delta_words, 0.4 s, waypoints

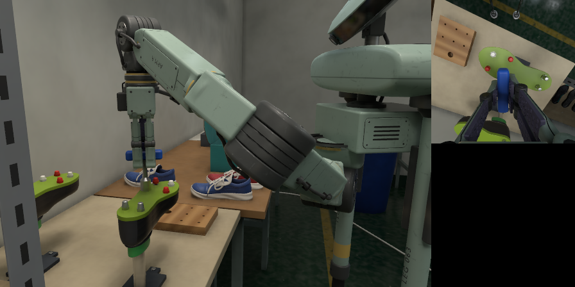R -148 172 676, 0 100 0, 15 0 -99, 16. Camera 420, 0 21 98, 100 0 0

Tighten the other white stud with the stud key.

R up 5 cw 7 close 16
